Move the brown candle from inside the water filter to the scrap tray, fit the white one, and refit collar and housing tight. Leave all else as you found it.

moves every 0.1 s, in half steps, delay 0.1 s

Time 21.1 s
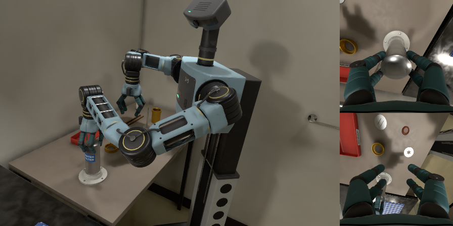C524 R468604477500600500599500484047t519468631i519531631m481531631r481469631e464559553 L437628435500600500493500400039t521526630i519471631m481473631r481527631e490588381

Li501555459m501554460r501446460
Li501555459m501554460r501446460
Lt499461480i501555459m501554460r501446460
Li501555459m501554460r501446460
Lt499479493i501534486m501534486r501467486
Lt499500500i500501500m500499500r500499500
L504498500498502501500t500502500i500498500m500498500r500502500
Lt500504500i500496500m500496500r500504500
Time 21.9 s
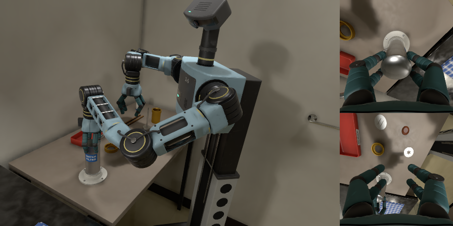C524 R468604477500600500599500484047t519468631i519531631m481531631r481469631e464559553 L437628435500600500515500401042t519529630i519470631m481471631r481529631e490589382

L503498498500508500500t500503500i500496500m500497500r500503500
L502498499500514500500
L502498499500538500500m500498500r500501500
L502500499500574500500m500499500
L503500498500606500500
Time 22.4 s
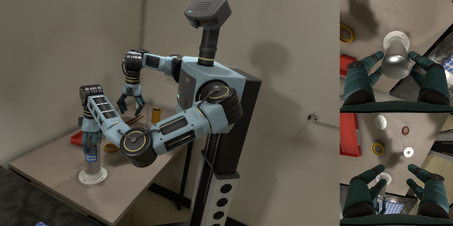C524 R468604478500600500599500484047t519468631i519531631m481531631r481469631e464559553 L438628436500600500506500400049t519532630i519466631m481467631r481532631e490589382

L503500498500624500500m500499500r500501500
L502498499500630500500t500501500
L502498499500630500500t500502501r500501500
L502498499500630500500r500501500
L503498498500630500500m500499500
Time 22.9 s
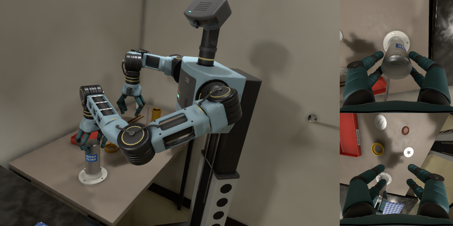C524 R468604478500600500599500484047t519468631i519531631m481531631r481469631e464559553 L437628436500600500428500430050t519533630i519466631m481466631r481533631e489584379

L503498498500632500500r500501500
L503500498498632501500
L503500498498630501500
L502498499500630500500
L502498499500630500500
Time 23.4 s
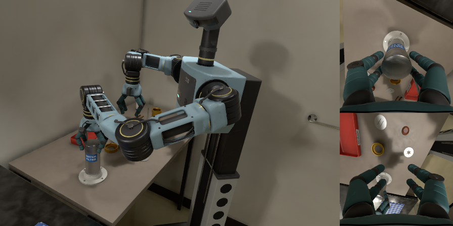C524 R468604478500600500599500484047t519468631i519531631m481531631r481469631e464559553 L438628435500600499402500519052t519534631i519466631m481466631r481534631e487579377

L502498499500630500500
L503498498500630500500
L504498500500630500500
L504498500500632500500
L502498499500632500500e499492498
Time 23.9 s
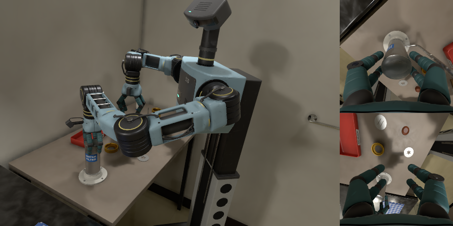C524 R468604478500600500599500484047t519468631i519531631m481531631r481469631e464559553 L438628435500600500459500591052t519534631i519466631m481466631r481534631e486575376

L502500499500632500500
L502500499500630500500
L502500499500630500500
L503498498500630500500
L503498498500630500500
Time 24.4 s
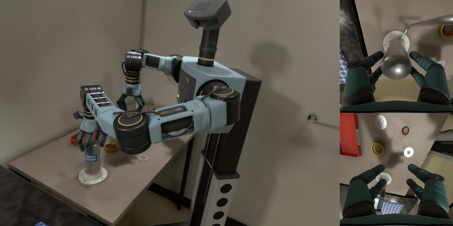C524 R468604478500600500599500484047t519468631i519531631m481531631r481469631e464559553 L438628436500600500552500586052t519534631i519466631m481466631r481534631e486573376

L503498498500630500500
L502498499500630500500
L502500499500630500500
L502500499500632500500
L502498499500632500500
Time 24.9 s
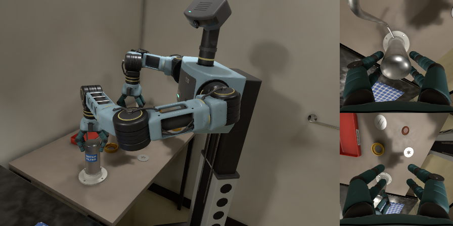C524 R468604478500600500599500484047t519468631i519531631m481531631r481469631e464559553 L438628436500600500600500507052t519534631i519466631m481466631r481534631e485570375

L503498498500608500500
L503498498500566500500
L502498499500528500500
hold
hold
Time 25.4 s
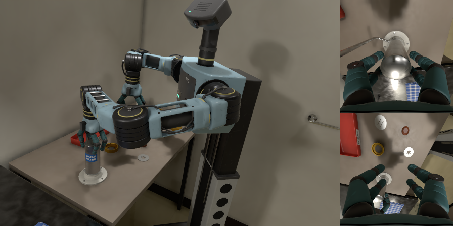C524 R468604478500600500599500484047t519468631i519531631m481531631r481469631e464559553 L438628435500600500582500443052t519534631i519466631m481466631r481534631e485568375

hold
Lt499495500i500505500m500505500r500495500
L503500498500498500500
L503500498500490500500t500499500i500501500m500501500r500499500
L503500498500478500500t500489497i500517496m500517496r500483496
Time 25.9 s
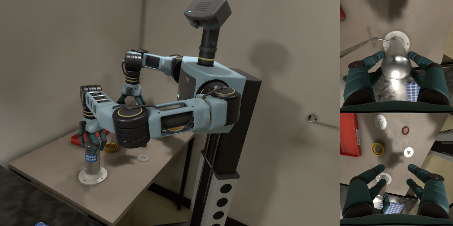C524 R468604478500600500599500484047t519468631i519531631m481531631r481469631e464559553 L438628435500600500582500443046t518531631i519469631m481469631r481531631e485568375

L503498498500440500500t500477493i500535487m500535487r500466487
L503498498500402500500t500470488i500545478m500545478r500456478
L503496498501374502500t500476492i500538484m500538484r500463484
L503496498501364502500t500482495i500530489m500530489r500470489e500516504
L503496498500362500500t499486497i500524493m500523493r500477493
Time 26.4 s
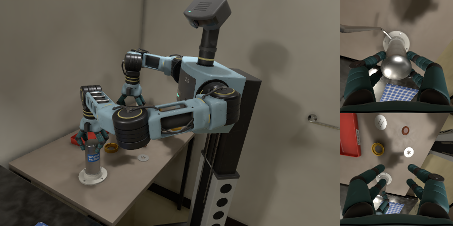C524 R468604478500600500599500484047t519468631i519531631m481531631r481469631e464559553 L438628435500600500600500497040t519528630i519472631m481472630r481528630e485569375

L503496498502360499500t499490498i500519495m500519495r500482495
L503498498502360499500t499492498i500516496m500515496r500485496
L503498498501360502500t499492499i500514497m500514497r500486497
L503498498500362500500t499493499i500513497m500513497r500487497
L504498500500362500500t500492499i500514497r500486497
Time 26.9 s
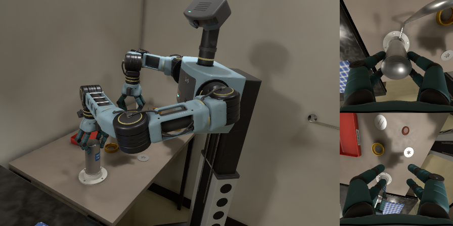C524 R468604478500600500599500484047t519468631i519531631m481531631r481469631e464559553 L437628435500600500554500584042t519529630i519471631m481471631r481529631e486572376

L504498500500360500500
L504498500500360500500
L504498500500360500500
L504498500501360502500e505520504
L503498498501360502500
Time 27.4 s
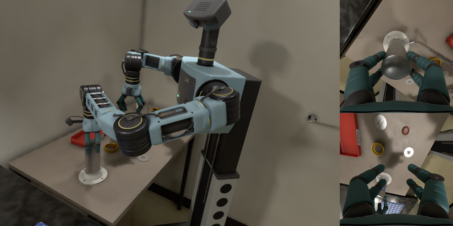C524 R468604478500600500599500484047t519468631i519531631m481531631r481469631e464559553 L438628436500600500457500590042t519529631i519471631m481471631r481529631e486575376

L503498498500360500500
L504498500500362500500i500513497m500512497r500487497
L504498500500362500500
L503498498500362500500i500512497
L502498499502360499500e504524511
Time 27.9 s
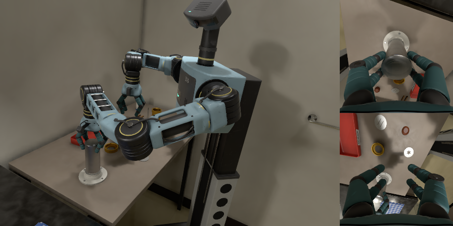C524 R468604478500600500599500484047t519468631i519531631m481531631r481469631e464559553 L438628436500600500400500500042t519529631i519471631m481471631r481529631e487579377

L502498499502360499500
L502498499500360500500
L503498498500360500500
L502498499500360500500
L503498498501360502500
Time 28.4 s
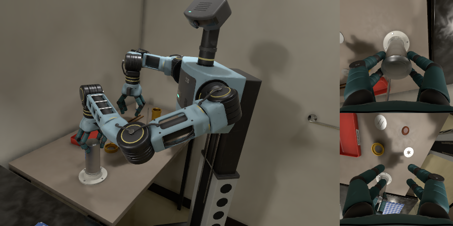C524 R468604478500600500599500484047t519468631i519531631m481531631r481469631e464559553 L438628436500600500449500414042t519529631i519471631m481471630r481529631e489584379

L502498499501368502500
L503498498501406502500
L502498499500450500500
Lt499493499m501511498
hold
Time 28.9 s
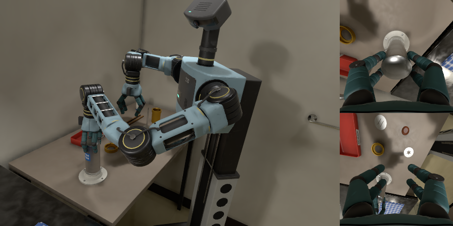C524 R468604478500600500599500484047t519468631i519531631m481531631r481469631e464559553 L437628436500600499508499400042t519529631i519471631m481471631r481529631e489587381

hold
Lt500495499i501509498m501509498r501491498
L502498499500504500500t500498500i500503500m500503500r500497500
L502498499500510500500t500501500i500499500m500499500r500501500
L503498498500522500500t500503500i500497500m500497500r500503500
L503498498500556500500t500504500i500496500m500496500r500504500
L504500500500594500500e497490495
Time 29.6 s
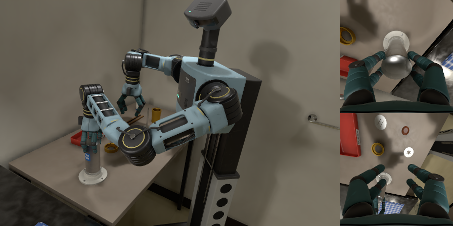C524 R468604478500600500599500484047t519468631i519531631m481531631r481469631e464559553 L437627435500600499503499400046t519531631i519469631m481469631r481531631e489587381

L503500501500620500500
L502500499500630500500t500501500
L503498498500630500500
L502498499500632500500
L503498498500632500500
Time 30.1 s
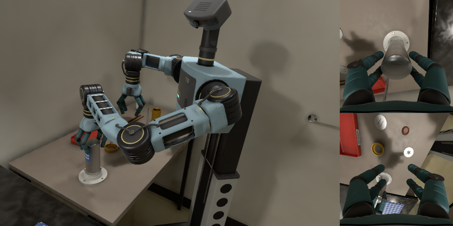C524 R468604478500600500599500484047t519468631i519531631m481531631r481469631e464559553 L437627436500600500430500428051t519534631i519466631m481466631r481534631e488583379

L502498499500632500500
L503498498500632500500
L503498498500632500500
L503498498500632500500
L502498499500624500500m500499500
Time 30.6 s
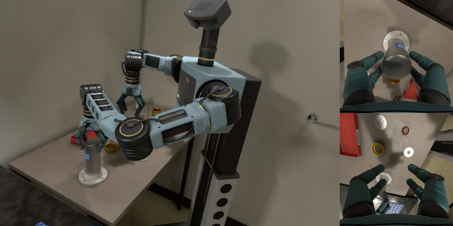C524 R468604478500600500599500484047t519468631i519531631m481531631r481469631e464559553 L438627436500600500401500517051t519534631i519466631m481466631r481534631e487579377

L503500501500588500500
L502500499501548502500
hold
hold
hold
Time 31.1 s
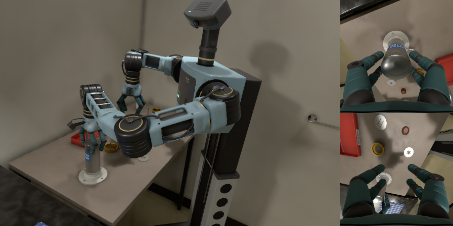C524 R468604478500600500599500484047t519468631i519531631m481531631r481469631e464559553 L437627436500600500428500569051t519534631i519466631m481466631r481534631e487576376

hold
L503498501500498500500t500495500i500505500m500505500r500495500
L503498501500496500500
L503498498500490500500t500495500i500505500r500495500
L503498498500478500500t499500500i500500499m500505500r500495500
L503498498500448500500t500492499i500512498m500512498r500488498
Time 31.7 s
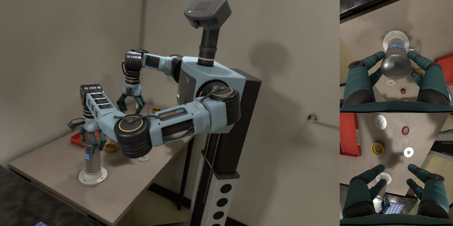C524 R468604478500600500599500484047t519468631i519531631m481531631r481469631e464559553 L437627436500600500426500568045t519530631i519469631m481469631r481530631e487576376

L503498498500416500500t500475491i500537485m500536486r500464485e502516508
L503498498500392500500t500461481i500553467m500552467r500447466
L502498499500382500500t499459478i500556460m500555460r500444459
L503496498500380500500i500555460
L503496498500380500500
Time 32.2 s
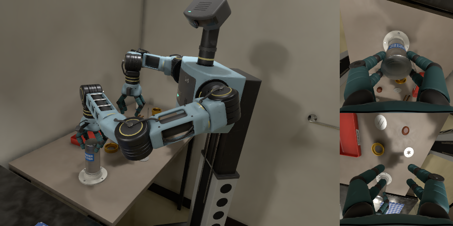C524 R468604478500600500599500484047t519468631i519531631m481531631r481469631e464559553 L437628436500600500401500516039t520527630i519472631m481472631r481527631e487579377

L503496498500380500500t499461479
L503496498501380502500
L504496500501380502500
L504496500500380500500
L504494500500380500500
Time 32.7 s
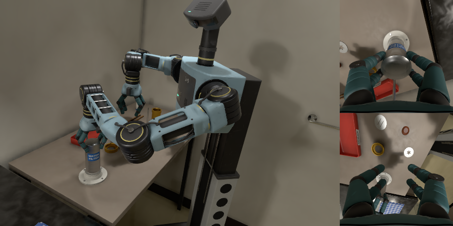C524 R468604478500600500599500484047t519468631i519531631m481531631r481469631e464559553 L437627436500600500425500434039t520527630i519472631m481472631r481527631e488583378

L504494500500384500500e506524515
L504492500500404500500
L504490500500430500500
L503492498500460500500
hold
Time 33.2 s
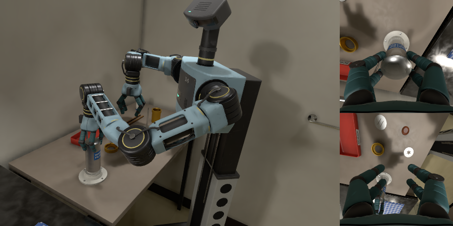C524 R468604478500600500599500484047t519468631i519531631m481531631r481469631e464559553 L438627436500600500492500400039t520527630i519472631m481472631r481527631e489587381

L502498499500494500500
hold
hold
hold
L504494500
L504488500
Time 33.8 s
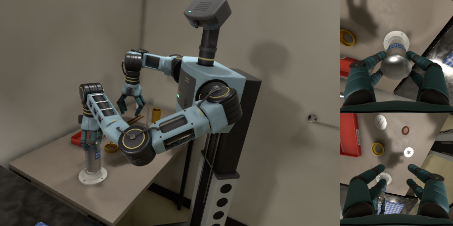C524 R468604478500600500599500484047t519468631i519531631m481531631r481469631e464559553 L438626436500600500501500400039t520527630i519472631m481472631r481527631e489587381

L504472500e491480496
L503454501e487462489
L503436501e481442486
R503498498 L503424501e481430483
L504418500e481422486
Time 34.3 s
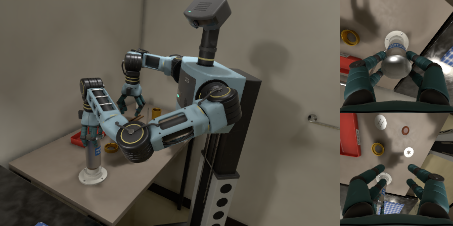C524 R468604478500600500599500484047t519468631i519531631m481531631r481469631e464559553 L438619436500600500501500400038t520526629i519472631m481472631r481527631e487579379

L504416500t498463481e483416486
L503418498e485412490
L503420498e491416491
L503426498e492422498
L503436501e496438500
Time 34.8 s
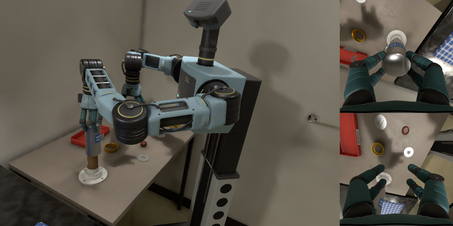C524 R468604477500600500599500484047t519468631i519531631m481531631r481469631e464559553 L438602436500600500500500400038t520526629i519472631m481472631r481527631e484561377

L503458501e500458500
hold
hold
hold
L503478496e502480499
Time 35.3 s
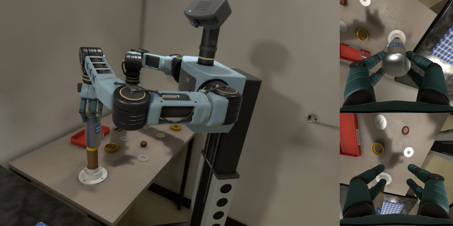C524 R468604477500600500599500484047t519468631i519531631m481531631r481469631e464558553 L438595436500600500501500400038t520526629i519472631m481472631r481527631e484556377

R500500496 L501456490e503458498
R488498479 L500440470e512440484
R473496455 L496438447e520444470
R451494424 L492454415
R436494401 L488474392
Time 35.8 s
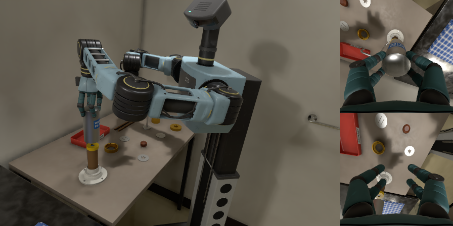C524 R466604475500600500599500484047t519468631i519531631m481531631r481469631e462559550 L437587433500600500500500400038t520526629i519472631m481472631r481527631e485548374

R429494388 L487498377
R425496386 L487512374
R426500388499498503500 L488520376
R427510389 L490524380
R433532400 L490524382i501555460m501554459r501446459
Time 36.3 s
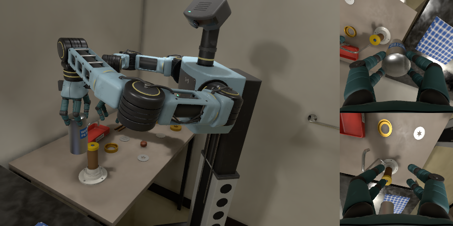C524 R448603451501600501599499485047t519468631i519531631m481531631r481469631e453559524 L433587405500600501500501400038t520526629i519472631m481472631r481527631e494548359

R441552414 L487524386
R460566440 L490520403
R477566467e503522469 L493516426
R491546489 L497508458
R498524501
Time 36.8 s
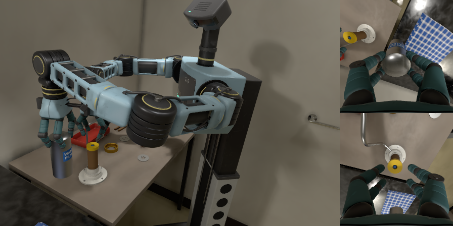C524 R438615436501600501599499485047t519468631i519531631m481531631r481469631e452563511 L430592384500600501500501400038t520526629i519472631m481472631r481527631e499551352

R502506503 L502498499
hold
hold
Li501555460m501554460r501446459
Li501555460m501554460r501446459
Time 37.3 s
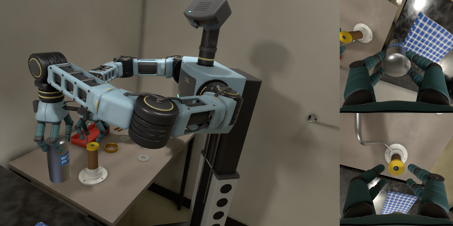C524 R438617436500600500599500485047t519468631i519531631m481531631r481469631e452563511 L430592383500600500501500400038t520526629i519472631m481472631r481527631e499551352

Li501555460m501554460r501446459
R503498505 L504496507i501555459m501554459r501446458
Li501555459m501554459r501446458
Li501555460m501554459r501446459
Li501555460m501554459r501446459
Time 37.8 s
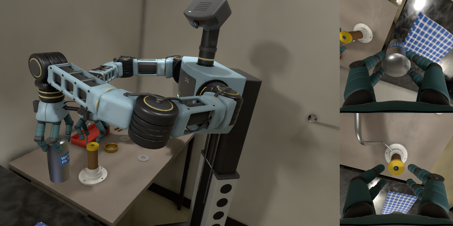C524 R438617436500600500599500485047t519468631i519531631m481531631r481469631e452563511 L430592383500600500501500400038t520526629i519472631m481472631r481527631e499551352

Li501555460m501554459r501446459
Lt498463482i502555460m502554459r501446459
Li502555460m502554459r502446459
R502506503 Li502555460m502554459r502446459
R502518503 Li502555460m502554459r502446459
R503530501 Li502555460m502554459r502446459
R503540501 Li502555460m502554459r502446459
R503542501 Li502555460m502554459r502446459
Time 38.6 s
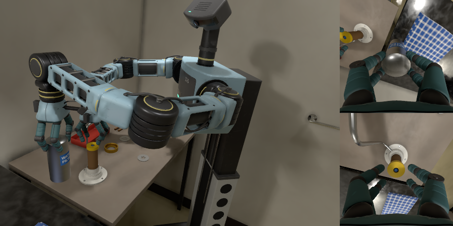C524 R438620436500600500599500485047t519468631i519531631m481531631r481469631e452564511 L430592383500600500501500400038t520526629i519472631m481472631r481527631e499551352

R503542501 Li502555460m502554459r502446459
R501532502 Li502555460m502554459r502446459
Li502555460m502554459r502446459
Li502555460m502554459r502446459
Li502555460m502554459r502446459
